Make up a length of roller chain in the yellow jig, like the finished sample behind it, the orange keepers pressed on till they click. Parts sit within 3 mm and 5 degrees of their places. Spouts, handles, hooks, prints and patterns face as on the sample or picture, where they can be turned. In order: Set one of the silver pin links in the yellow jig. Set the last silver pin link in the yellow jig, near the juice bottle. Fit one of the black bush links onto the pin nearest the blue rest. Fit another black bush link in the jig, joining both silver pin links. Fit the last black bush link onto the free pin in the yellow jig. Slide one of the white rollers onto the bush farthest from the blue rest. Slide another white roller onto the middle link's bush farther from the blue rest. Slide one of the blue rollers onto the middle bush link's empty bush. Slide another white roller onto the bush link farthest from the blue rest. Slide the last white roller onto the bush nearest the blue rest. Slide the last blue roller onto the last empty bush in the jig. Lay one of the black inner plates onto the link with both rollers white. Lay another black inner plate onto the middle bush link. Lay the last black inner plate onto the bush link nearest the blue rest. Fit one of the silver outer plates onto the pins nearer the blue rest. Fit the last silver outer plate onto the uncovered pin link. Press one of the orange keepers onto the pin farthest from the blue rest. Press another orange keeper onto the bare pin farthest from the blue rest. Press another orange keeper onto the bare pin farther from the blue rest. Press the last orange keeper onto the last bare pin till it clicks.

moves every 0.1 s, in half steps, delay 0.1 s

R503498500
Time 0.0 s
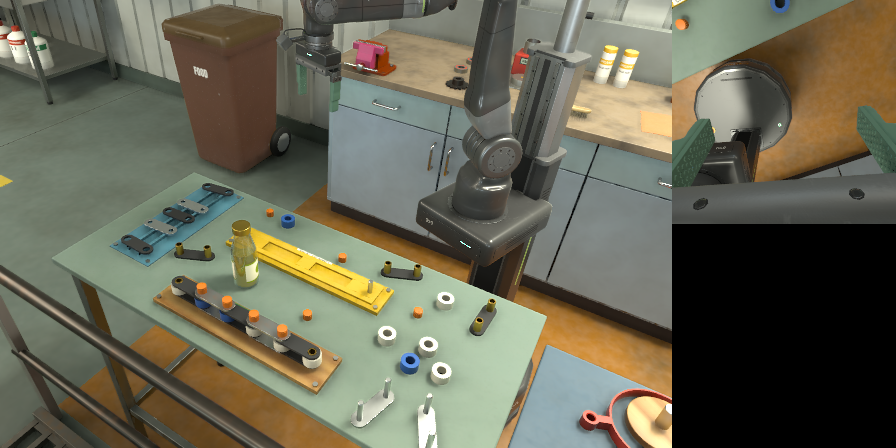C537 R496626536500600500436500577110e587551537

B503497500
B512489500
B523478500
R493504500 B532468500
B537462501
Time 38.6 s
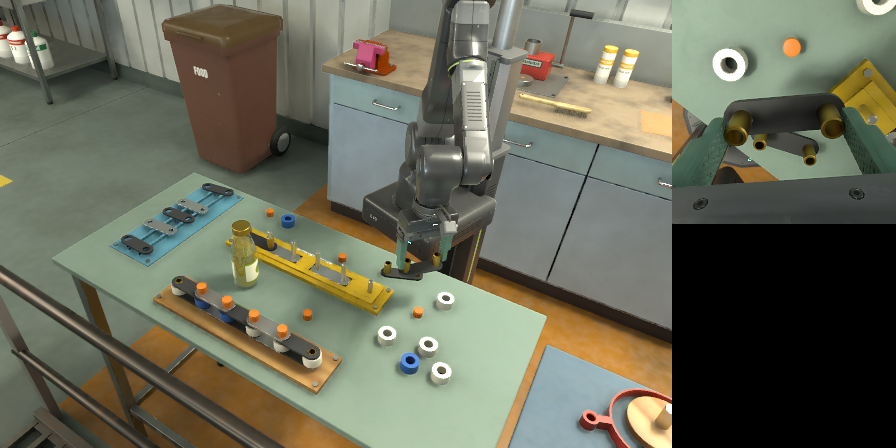C537 R551678454501600500404501473087e569553516

R406498537499536502500
R404498539499536502500
R404500539502538501500
R404500539502538501500
R406500537500536503500
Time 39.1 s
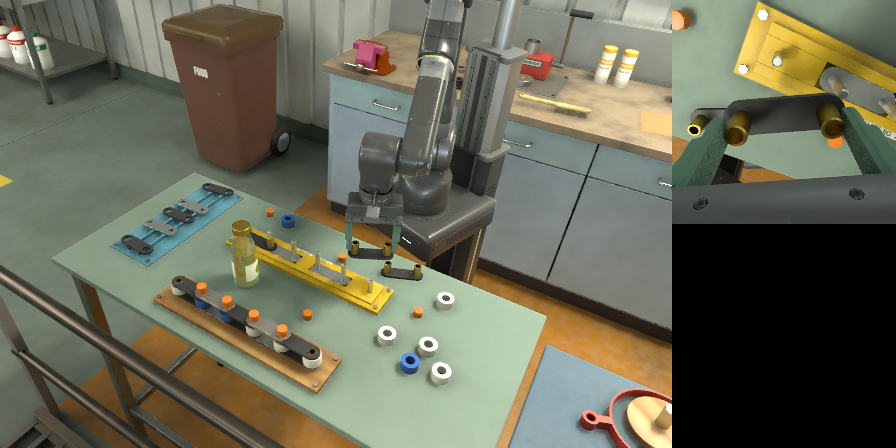C537 R525678464501600500400501509087e561553518

R406500537499536502500
R403502538500538500500
R404506539502538501500
R410512535500534503500
R433520527500528503500
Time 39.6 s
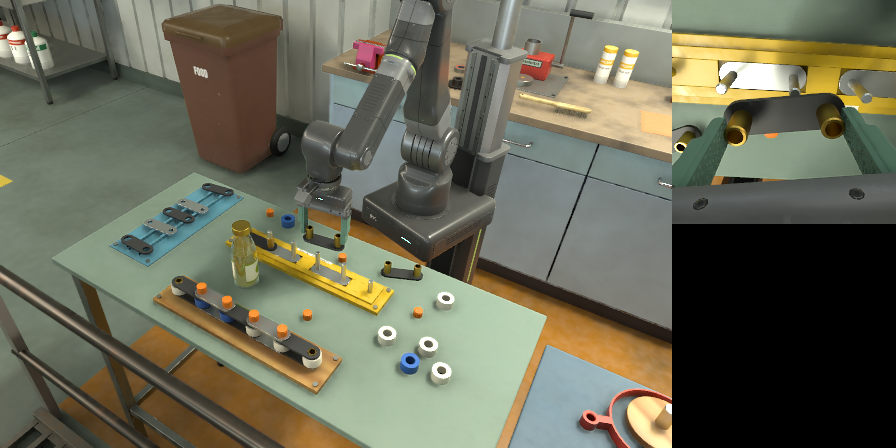C537 R499679475500600500410500543087e550554517

R457524518500520500500
R480516507
R493506502
hold
hold
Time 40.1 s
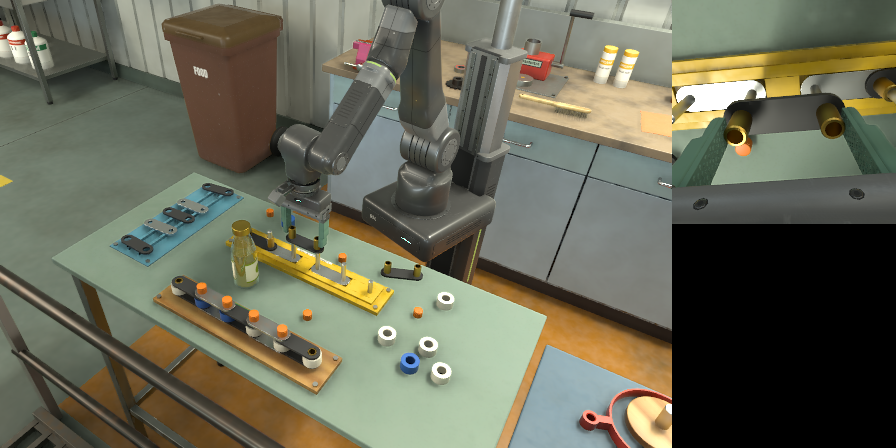C537 R491683478500600500415500553087e542557514

hold
hold
R503498500
R504498501
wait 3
R502502501
R502506501
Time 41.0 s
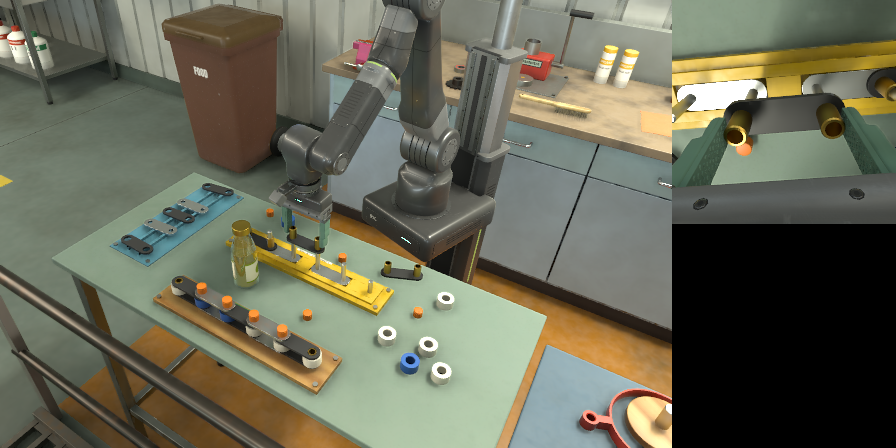C537 R491683478500600500415500553087e543557514

R502512501
R502514501
R502520501
R502528501
R502530501
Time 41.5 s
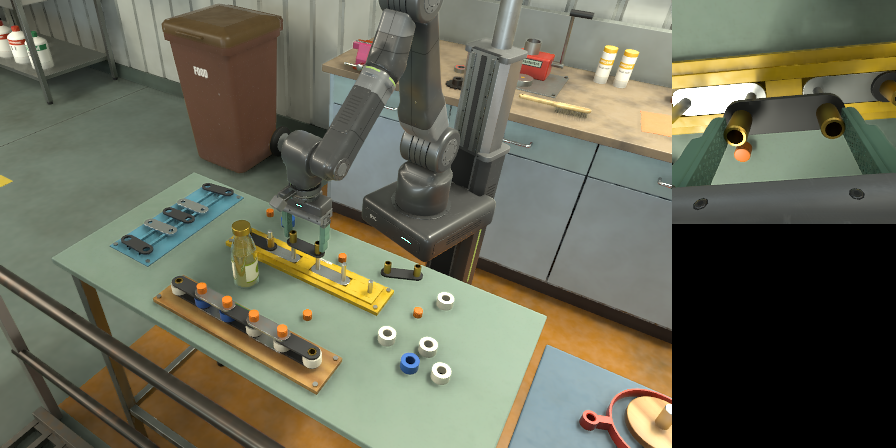C537 R491687478500600500415500553087e541558511

R502530501
R502530501
R502528501
R500520503
R500510503
